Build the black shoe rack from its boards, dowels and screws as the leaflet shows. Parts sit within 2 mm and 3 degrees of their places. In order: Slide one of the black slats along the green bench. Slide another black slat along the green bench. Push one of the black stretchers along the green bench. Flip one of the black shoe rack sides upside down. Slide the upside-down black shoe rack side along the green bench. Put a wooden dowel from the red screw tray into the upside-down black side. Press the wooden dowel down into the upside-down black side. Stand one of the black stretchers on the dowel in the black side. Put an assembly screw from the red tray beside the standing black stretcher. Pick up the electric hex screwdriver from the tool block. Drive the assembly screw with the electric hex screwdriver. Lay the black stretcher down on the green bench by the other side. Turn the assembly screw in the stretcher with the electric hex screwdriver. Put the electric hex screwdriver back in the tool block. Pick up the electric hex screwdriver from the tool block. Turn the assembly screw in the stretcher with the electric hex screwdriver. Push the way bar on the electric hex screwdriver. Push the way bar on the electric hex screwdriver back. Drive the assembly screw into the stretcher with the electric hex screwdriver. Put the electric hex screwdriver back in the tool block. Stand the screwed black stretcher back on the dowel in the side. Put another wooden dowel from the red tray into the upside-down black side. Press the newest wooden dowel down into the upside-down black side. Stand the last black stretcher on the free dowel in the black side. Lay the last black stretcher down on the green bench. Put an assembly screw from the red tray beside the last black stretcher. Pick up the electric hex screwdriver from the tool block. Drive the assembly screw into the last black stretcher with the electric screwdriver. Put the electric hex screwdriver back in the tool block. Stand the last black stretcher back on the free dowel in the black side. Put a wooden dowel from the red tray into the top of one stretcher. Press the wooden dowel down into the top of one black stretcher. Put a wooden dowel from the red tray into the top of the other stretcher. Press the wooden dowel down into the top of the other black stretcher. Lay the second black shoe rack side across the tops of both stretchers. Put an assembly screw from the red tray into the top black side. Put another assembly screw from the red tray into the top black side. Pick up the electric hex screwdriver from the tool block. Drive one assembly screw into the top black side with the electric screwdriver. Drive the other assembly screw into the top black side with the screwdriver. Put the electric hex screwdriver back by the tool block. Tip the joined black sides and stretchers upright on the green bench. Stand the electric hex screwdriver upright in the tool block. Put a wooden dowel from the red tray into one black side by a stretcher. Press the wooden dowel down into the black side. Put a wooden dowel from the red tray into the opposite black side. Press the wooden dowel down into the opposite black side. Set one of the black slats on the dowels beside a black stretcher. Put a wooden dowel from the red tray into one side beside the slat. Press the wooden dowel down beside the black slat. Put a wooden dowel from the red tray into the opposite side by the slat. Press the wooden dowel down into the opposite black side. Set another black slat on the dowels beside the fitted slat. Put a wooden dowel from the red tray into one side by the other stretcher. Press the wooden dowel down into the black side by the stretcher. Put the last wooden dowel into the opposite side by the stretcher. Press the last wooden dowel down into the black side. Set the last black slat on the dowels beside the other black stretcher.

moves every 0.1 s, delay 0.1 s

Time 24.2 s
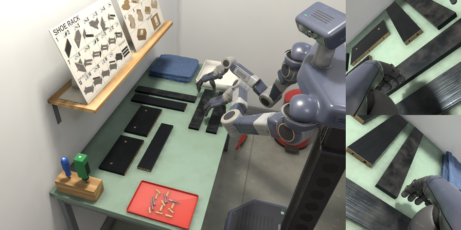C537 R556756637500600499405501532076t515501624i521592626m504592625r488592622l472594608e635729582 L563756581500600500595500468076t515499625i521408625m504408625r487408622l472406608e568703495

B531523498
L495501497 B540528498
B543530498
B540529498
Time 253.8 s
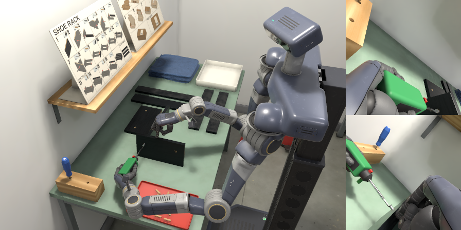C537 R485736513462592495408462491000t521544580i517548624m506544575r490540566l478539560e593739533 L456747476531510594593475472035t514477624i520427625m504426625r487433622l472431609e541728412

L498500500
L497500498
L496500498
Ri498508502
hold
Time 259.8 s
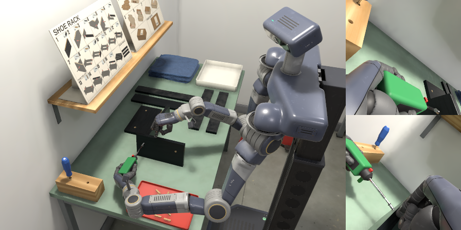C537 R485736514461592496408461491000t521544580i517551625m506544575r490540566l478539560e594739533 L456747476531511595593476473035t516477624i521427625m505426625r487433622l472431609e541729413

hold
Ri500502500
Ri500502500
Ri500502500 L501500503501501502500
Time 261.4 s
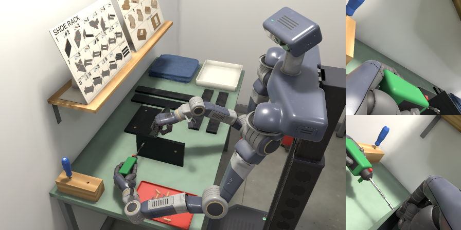C537 R484736514461592496408461491000t521544580i517551625m506544575r490540566l478539560e593739533 L456747476530510595595502469035t522477624i520427625m504429625r487433622l472431609e540729416

L498499495t503453477
L497499494
L497499493
L498500495t502452477
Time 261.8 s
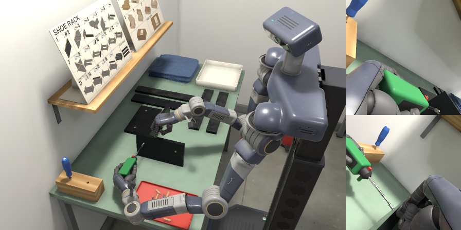C537 R484736514461592496408461491000t521544580i517551625m506544575r490540566l478539560e593739533 L455747475530510595595502469034t522477624i520427625m503429625r487433622l472431609e539728416

hold
L499500500t501453477
hold
Lt500453477m502516494
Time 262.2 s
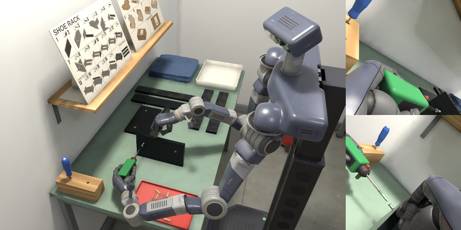C537 R484736514461592496408461491000t521544580i517551625m506544575r490540566l478539560e593739533 L455747473531510595595502469035t521477624i520427625m503429625r487433622l472431609e539728415

hold
hold
hold
L500499501
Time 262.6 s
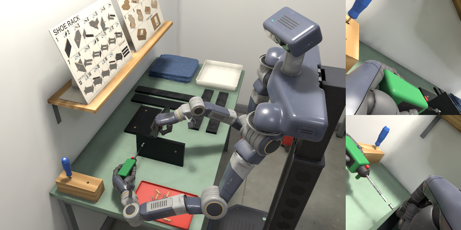C537 R484736514461592496408461491000t521544580i517551625m506544575r490540566l478539560e593739533 L455747473531510595595502469035t519477624i520427625m505428625r487433622l472431609e538728415

hold
L500500500
hold
Lt502453477
R501519498 L499500500499500498500
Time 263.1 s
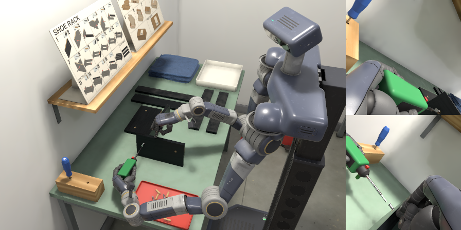C537 R484736514461592496408461491000t521544580i517551625m506544575r490540566l478539560e593739533 L455747473531510595595502469035t518477624i520427625m505428625r487433622l472431609e539728415

R501514497i500500499 L499500500498500494500e501499494
R500506494500499497500 L499499500496499489500
R499498492 L500498500495499485500
R499490491500500500500 L501498499494498483500
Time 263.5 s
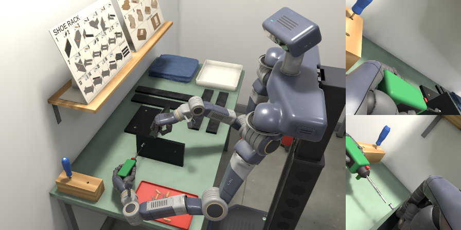C537 R484736513463593496408463491000t521544580i517550625m506544575r490540566l478539560e592739533 L454747473531510595595492470035t514477624i521427625m505426625r487433622l472431609e539728413

R500483492500500502500i500503500 L502497499494498483500
R501482495i500502501 L502497499494499483500
R501486497499500501500i500501500 L501497500494499483500
R500493499 L501498500493499482500e492490490
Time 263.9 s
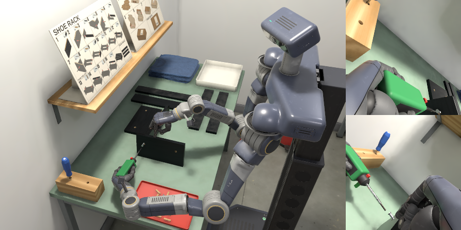C537 R483731510462592496408462491000t521544580i517547624m506544575r490540566l478539560e589738532 L454747473531510594590465474035t514477624i521427625m505426625r487433622l472431609e540727410

R500497500500500501500 L501499500493498482500
Ri500498500 L500498499494498483500
L501498500494499483500
L502498500494499483500t507454478m500520493
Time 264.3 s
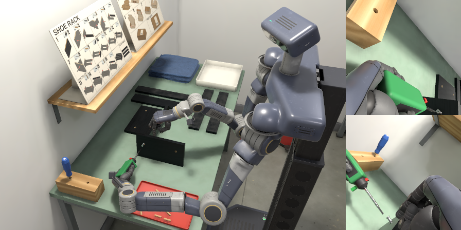C537 R483729509461592495408461491000t521544580i517548624m506544575r490540566l478539560e588737532 L454746472532511594577440481035t514477624i521427625m505426625r487433622l472431609e537723406

Ri500501500 L501498500494498483500
L501498500494498483500e484485496
L501497500494499483500
L501498500494499485500
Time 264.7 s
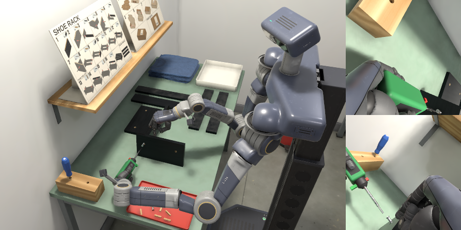C537 R483729509461592495408461491000t521544580i517547624m506544575r490540566l478539560e588737532 L454746472532511594559420489035t514477624i521427625m505426625r487433622l472431609e531718404

L501498501495499489500
L501498501497500493500
Lt508454478
hold
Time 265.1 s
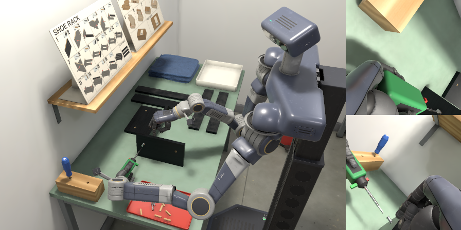C537 R483729509461592495408461491000t521544580i517548624m506544575r490540566l478539560e588737532 L454746472533511594543410495035t514477624i521427625m505426625r487433622l472431609e526714405

hold
hold
hold
L503498500
L504497500
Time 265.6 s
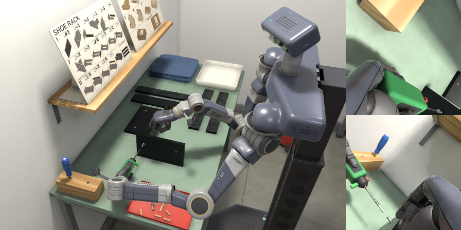C537 R483729509461592495408461491000t521544580i517548624m506544575r490540566l478539560e588737532 L454746472534511594543410495035t516477624i521427625m505426625r487433622l472431609e526713405

hold
hold
L501499501
hold
R499501494
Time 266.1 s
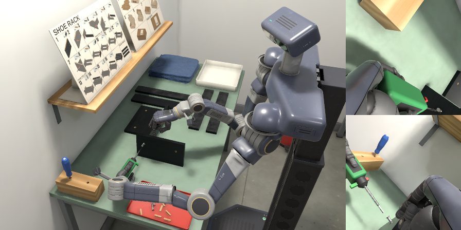C537 R483729509461592495408461491000t521544580i517548624m506544575r490540566l478539560e588737532 L455746472534511594543410495035t516477624i521427625m505426625r487433622l472431609e527714404

R495504484500500499500
R490507472
R486510462501500498500
R484511458501500498500
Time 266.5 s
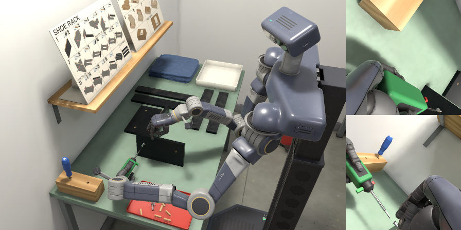C537 R480731502462593495408462491000t521544580i517548624m506544575r490540566l478539560e585736530 L454746472534511594543410495035t516477624i521427625m505426625r487433622l472431609e527714404

R484511459500500498500
R486513465
R490517473500499499500
R494520483
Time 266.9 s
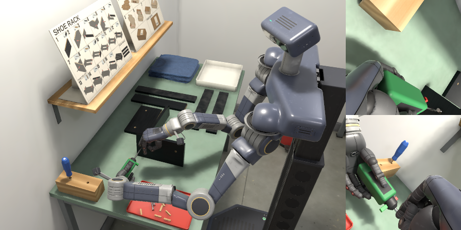C537 R472737485466594496407465491000t521544580i517548624m506544575r490540566l478539560e577732524 L454746472534511594543410495035t516477624i521427625m505426625r487433622l472431609e527714404

R498521493500500500500
R501520499
R501516501
R500512501
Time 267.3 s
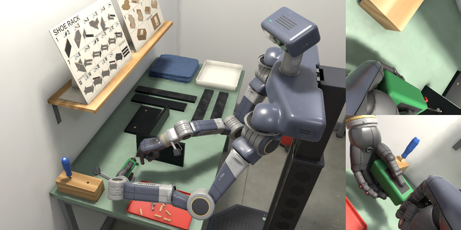C537 R471746480467594496406466490000t521544580i517548624m506544575r490540566l478539560e577732523 L454746472534511594543410495035t516477624i521427625m505426625r487433622l472431609e527714404

R500510501 Lt505453478m500519493
R499505502
R498500502
R498498502
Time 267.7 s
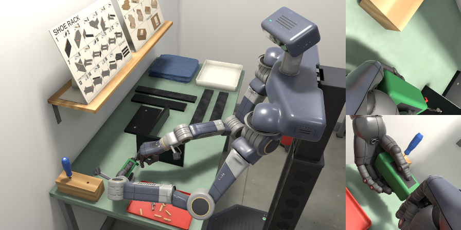C537 R470750480467594496406466490000t521544580i517548624m506544575r490540566l478539560e577732524 L454746472534511594543410495035t516477624i521427625m505426625r487433622l472431609e527714404

R500498502
R500498502
R499497502
R498497502
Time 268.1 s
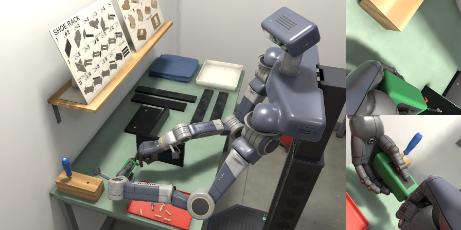C537 R469750481466594496406466490000t521544580i517548624m506544575r490540566l478539560e577732524 L454746472534511594543410495035t516477624i521427625m505426625r487433622l472431609e527714404

R498497502
R498497501
R498497501i499503501
R499498502
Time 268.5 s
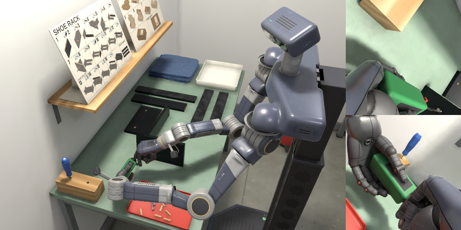C537 R467749481466594496406466490000t521544580i517547624m506544575r490540566l478539560e575731523 L454746472534511594543410495035t516477624i521427625m505426625r487433622l472431609e527714404

R499498502 L502498500500500500500
R499498502
Ri499503501
L503499501
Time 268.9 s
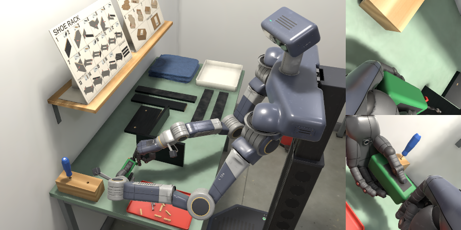C537 R466749481467594496406466490000t521544580i517547624m506544575r490540566l478539560e575731523 L454745472533511594543410495035t516477624i521427625m505426625r487433622l472431609e527714404

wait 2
R500498501
R499498502
R499498502
R499497502
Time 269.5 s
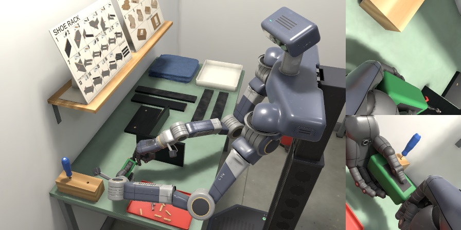C537 R466749482467594496406466490000t521544580i518546623m506544575r490540566l478539560e574731523 L454745472533511594543410495035t516477624i521427625m505426625r487433622l472431609e527714404

R498497502i499504501
R498497502
Ri500501500
Ri499504502
